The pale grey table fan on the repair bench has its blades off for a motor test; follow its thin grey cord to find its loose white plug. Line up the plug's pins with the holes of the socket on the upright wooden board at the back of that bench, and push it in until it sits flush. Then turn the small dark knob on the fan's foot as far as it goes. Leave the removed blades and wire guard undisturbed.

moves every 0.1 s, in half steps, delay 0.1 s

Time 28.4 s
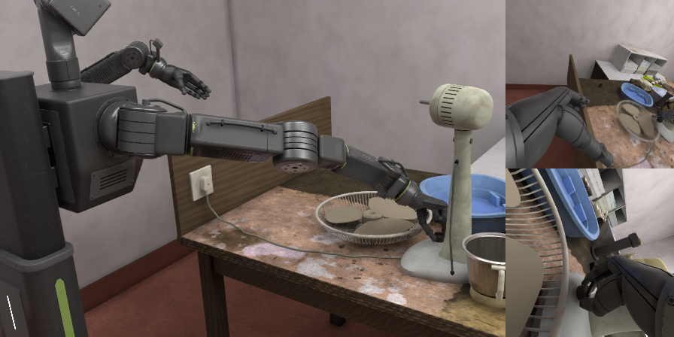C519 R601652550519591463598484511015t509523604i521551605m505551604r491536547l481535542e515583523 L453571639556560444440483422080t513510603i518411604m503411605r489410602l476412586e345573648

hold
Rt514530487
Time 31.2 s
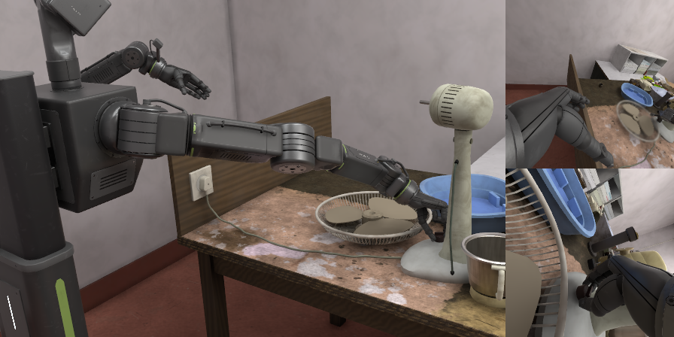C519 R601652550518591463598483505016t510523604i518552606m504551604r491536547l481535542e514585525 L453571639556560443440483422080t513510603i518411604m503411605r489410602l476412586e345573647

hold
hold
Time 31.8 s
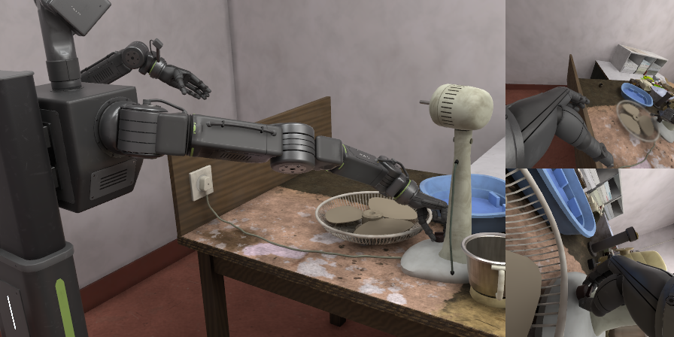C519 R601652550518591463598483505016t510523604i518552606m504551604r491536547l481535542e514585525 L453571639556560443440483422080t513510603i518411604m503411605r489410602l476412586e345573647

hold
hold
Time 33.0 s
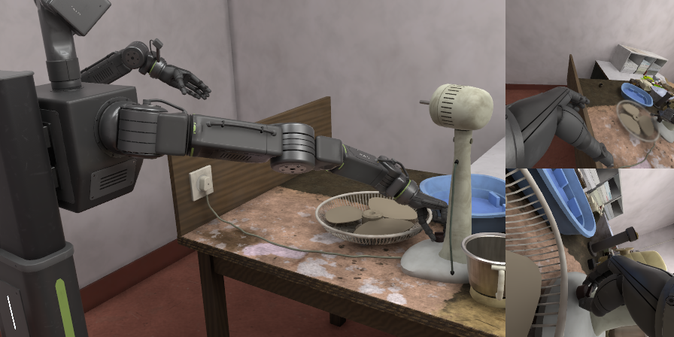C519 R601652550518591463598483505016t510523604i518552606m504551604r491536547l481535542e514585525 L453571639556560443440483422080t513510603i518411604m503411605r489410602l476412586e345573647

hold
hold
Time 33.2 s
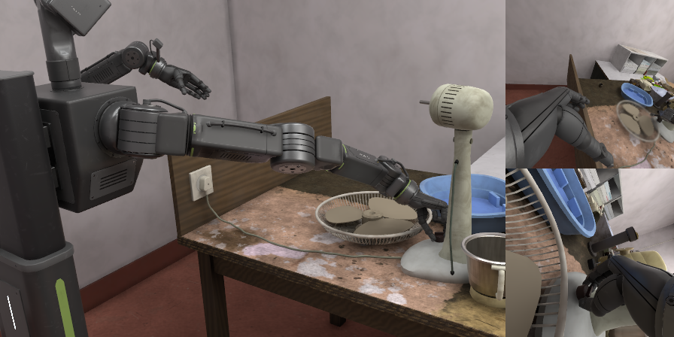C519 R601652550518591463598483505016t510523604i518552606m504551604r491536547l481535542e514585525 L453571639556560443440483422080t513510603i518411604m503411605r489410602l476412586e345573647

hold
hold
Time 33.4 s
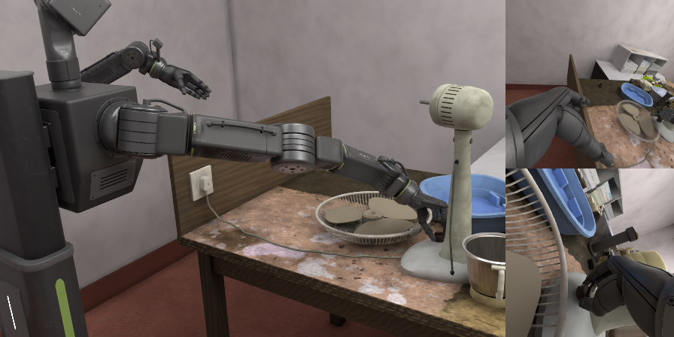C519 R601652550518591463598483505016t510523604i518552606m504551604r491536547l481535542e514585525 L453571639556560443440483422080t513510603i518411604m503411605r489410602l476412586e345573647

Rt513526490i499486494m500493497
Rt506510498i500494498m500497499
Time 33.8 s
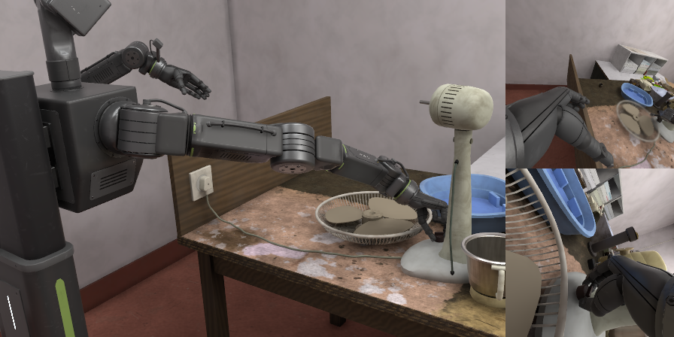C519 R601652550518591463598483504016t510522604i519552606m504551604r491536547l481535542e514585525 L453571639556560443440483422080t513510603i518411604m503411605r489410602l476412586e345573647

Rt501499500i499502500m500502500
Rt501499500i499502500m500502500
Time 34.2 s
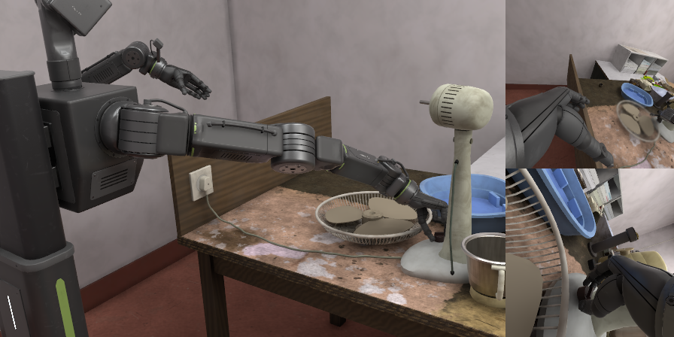C519 R601652550518591463598482504022t509519604i518554606m504553605r491536547l481535542e514585525 L453571640556560443440482422080t513510603i518411604m503411605r489410602l476412586e345573647

Rt504485500i501515500m501516501r501497504l501497503
Rt502489500i501513500m501514501r500499505l501499503
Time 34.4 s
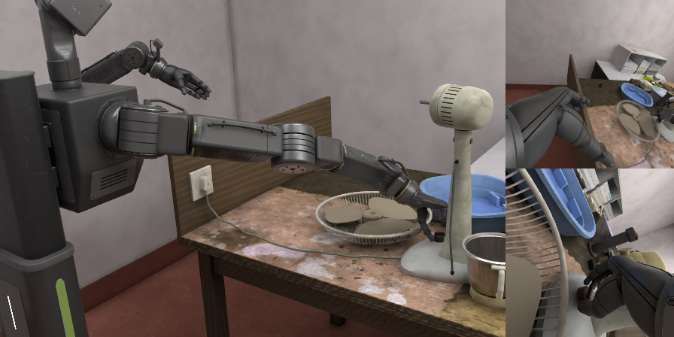C519 R602652550518591463598482504029t510517604i518559606m504558605r491536548l481535543e514585526 L453571639556560443440482422080t513510603i518411604m503411605r489410602l476412586e345573647

Rt501494500m501509500r500499503l501498503
Rt500499500r500500502
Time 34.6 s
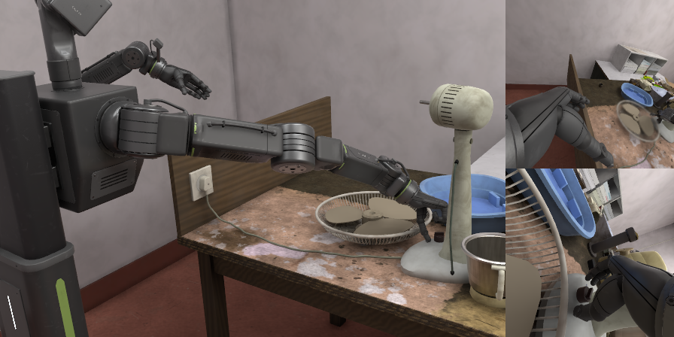C519 R602652550518591463598482504048t513507604i519568606m505568606r492534551l482533545e514585526 L453571639556560443440482422080t513510603i518411604m503411605r489410602l476412586e345573648

Rr500500502l501499502
hold
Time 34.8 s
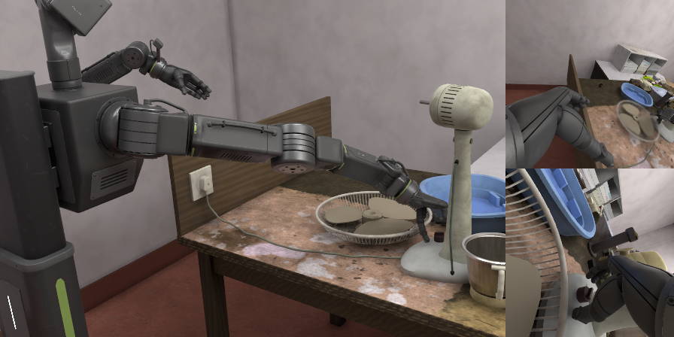C519 R602652550518591463598482504053t513506604i519571606m505572606r491534552l482532547e514585526 L453571639556560443440482422080t513510603i518411604m503411605r489410602l476412586e345573647

R496496500r500500502l500500501
R493488503r500500502l500500501
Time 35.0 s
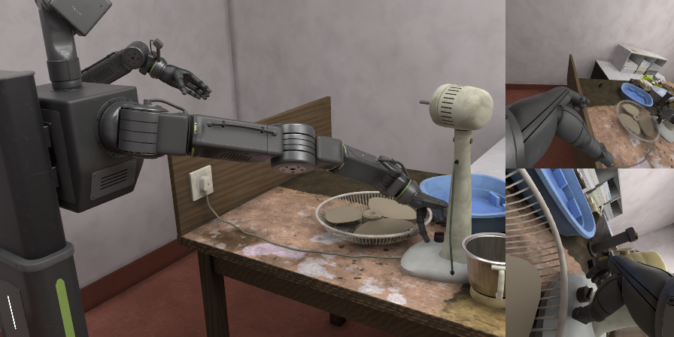C519 R602652550518591463598482504053t513506604i519571606m505572605r492534553l483532548e514585526 L453571639556560443440482422080t513510603i518411604m503411605r489410602l476412586e345573647

R491476506i501501500l500500501
R488460511
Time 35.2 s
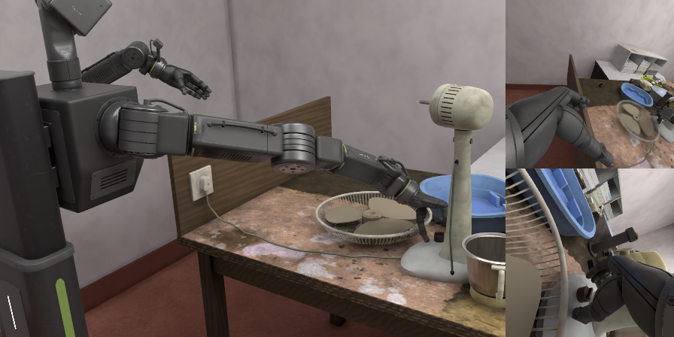C519 R601652551518591463598482504053t513506604i519571606m505572605r492534554l482532549e514584525 L453571639556560443440482422080t513510603i518411604m503411605r489410602l476412586e345573647

R483448515l500501501
R469438511e518442464
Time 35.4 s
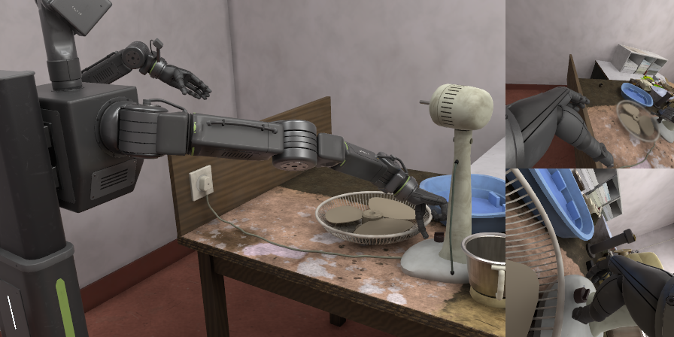C519 R601649551518591463598482504053t513506604i520572606m505572605r492534555l482532549e515582524 L453571639556560443440482422080t513510603i518411604m503411605r489410602l476412586e345573647

R455434504
R449440494
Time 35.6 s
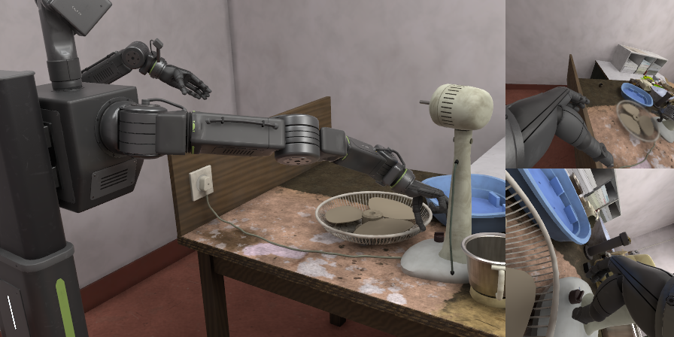C519 R599645553518591463598482504053t513506604i520572606m505572605r492534555l482533550e516578521 L453571639556560443440482422080t513510603i518411604m503411605r489410602l476412586e345573647

R452450490
R465466492
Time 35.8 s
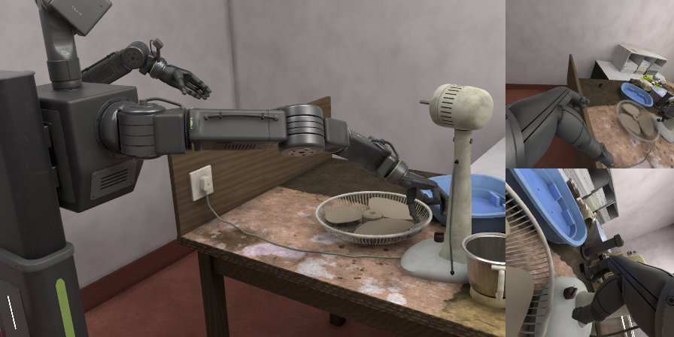C519 R595639553519591463598482504053t513506604i520572606m505572605r492534555l482533550e518572515 L453571639556560443440482422080t513510603i518411604m503411605r489410602l476412586e345573647

hold
hold
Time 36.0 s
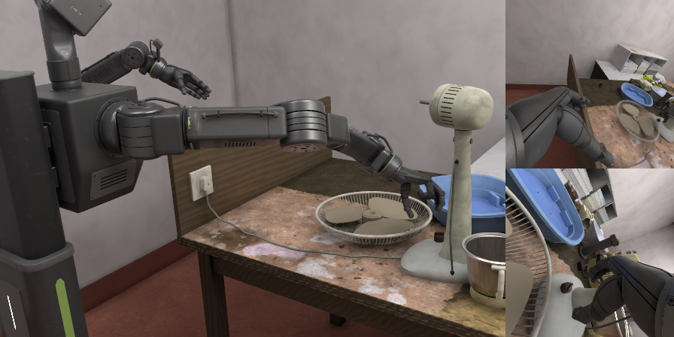C519 R592636552519591463598482504053t513506604i520572606m505572605r492534555l482533550e518569511 L453571639556560443440482422080t513510603i518411604m503411605r489410602l476412586e345573647

hold
hold
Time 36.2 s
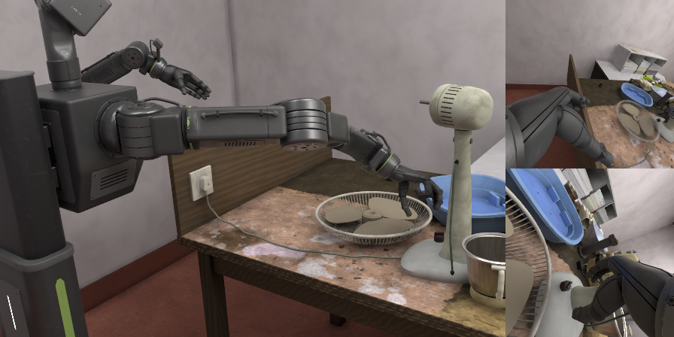C519 R591635552518591463598482504053t513506604i520572606m505572605r492534555l482533550e518569510 L453571639556560443440482422080t513510603i518411604m503411605r489410602l476412586e345573647

hold
hold
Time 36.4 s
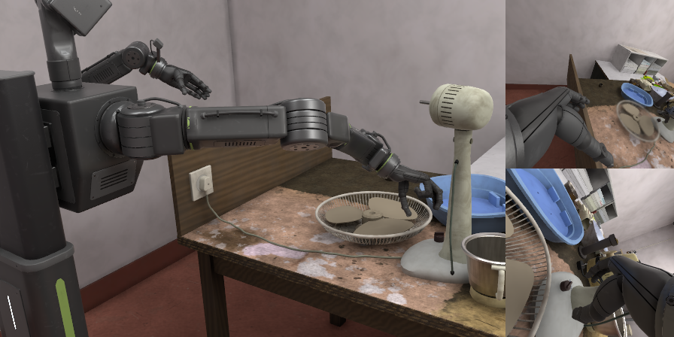C519 R591635552518591463598482504053t513506604i520572606m505572605r492534555l482533550e518569510 L453571639556560443440482422080t513510603i518411604m503411605r489410602l476412586e345573647

hold
hold
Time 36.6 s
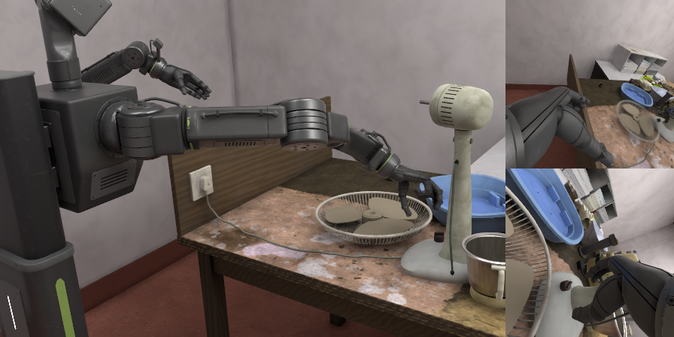C519 R591635552518591463598482504053t513506604i520572606m505572605r492534555l482533550e518569510 L453571639556560443440482422080t513510603i518411604m503411605r489410602l476412586e345573647

hold
hold
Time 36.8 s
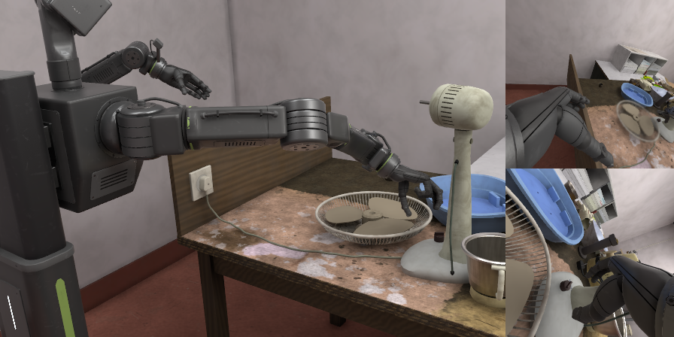C519 R591635552518591463598482504053t513506604i520572606m505572605r492534555l482533550e518569510 L453571639556560443440482422080t513510603i518411604m503411605r489410602l476412586e345573647

hold
hold
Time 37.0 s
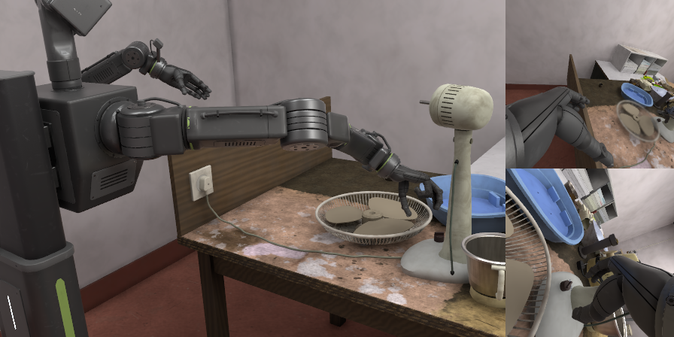C519 R591635552518591463598482504053t513506604i520572606m505572605r492534555l482533550e518569510 L453571639556560443440482422080t513510603i518411604m503411605r489410602l476412586e345573647

hold
hold
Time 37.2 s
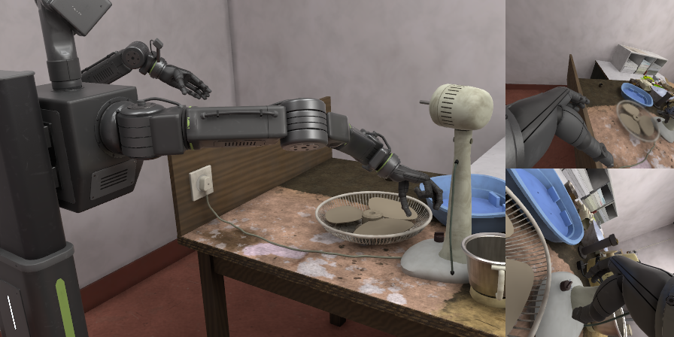C519 R591635552518591463598482504053t513506604i520572606m505572605r492534555l482533550e518569510 L453571639556560443440482422080t513510603i518411604m503411605r489410602l476412586e345573647

hold
hold
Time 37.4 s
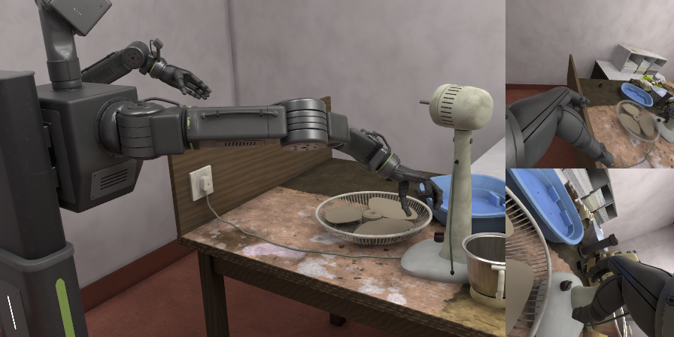C519 R591635552518591463598482504053t513506604i520572606m505572605r492534555l482533550e518569510 L453571639556560443440482422080t513510603i518411604m503411605r489410602l476412586e345573647

hold
hold
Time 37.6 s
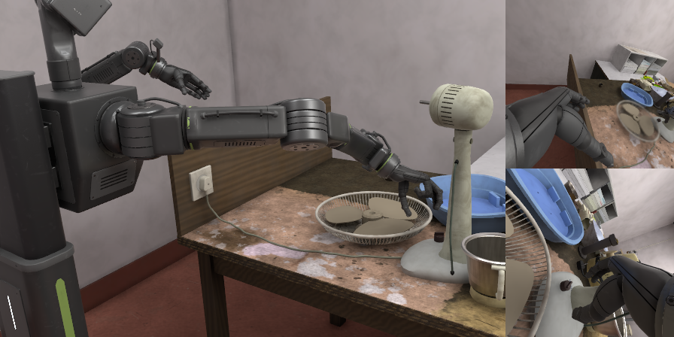C519 R591635552518591463598482504053t513506604i520572606m505572605r492534555l482533550e518569510 L453571639556560443440482422080t513510603i518411604m503411605r489410602l476412586e345573647

hold
hold
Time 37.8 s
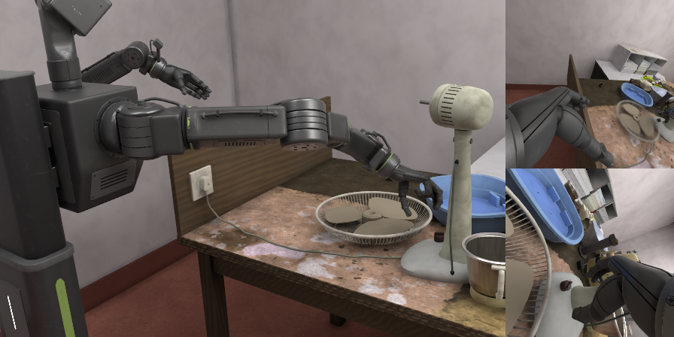C519 R591635552518591463598482504053t513506604i520572606m505572605r492534555l482533550e518569510 L453571639556560443440482422080t513510603i518411604m503411605r489410602l476412586e345573647

hold
hold
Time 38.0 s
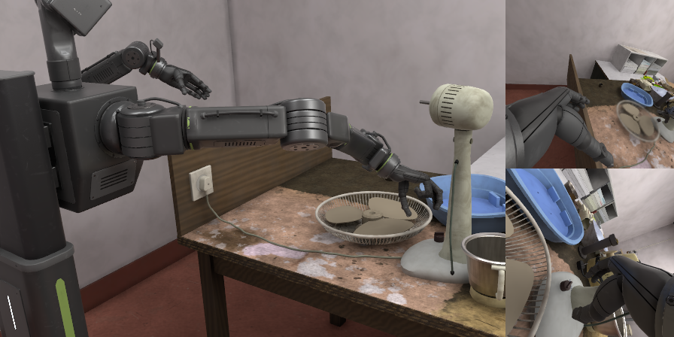C519 R591635552518591463598482504053t513506604i520572606m505572605r492534555l482533550e518569510 L453571639556560443440482422080t513510603i518411604m503411605r489410602l476412586e345573647

hold
hold
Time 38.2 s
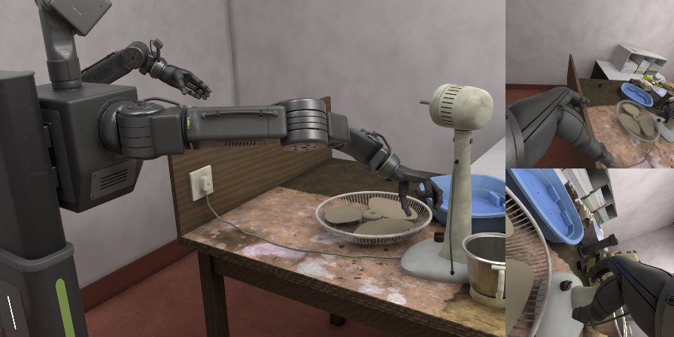C519 R591635552518591463598482504053t513506604i520572606m505572605r492534555l482533550e518569510 L453571639556560443440482422080t513510603i518411604m503411605r489410602l476412586e345573647

hold
hold
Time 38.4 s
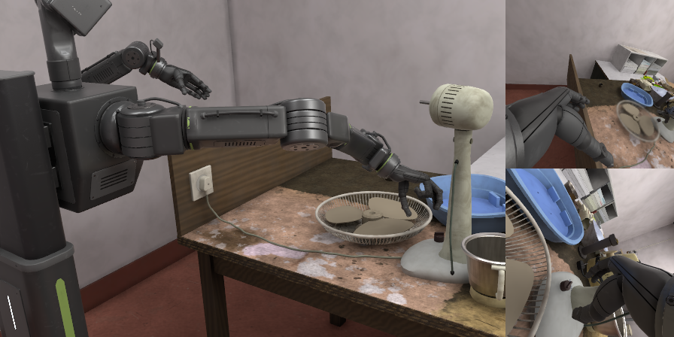C519 R591635552518591463598482504053t513506604i520572606m505572605r492534555l482533550e518569510 L453571639556560443440482422080t513510603i518411604m503411605r489410602l476412586e345573647

done
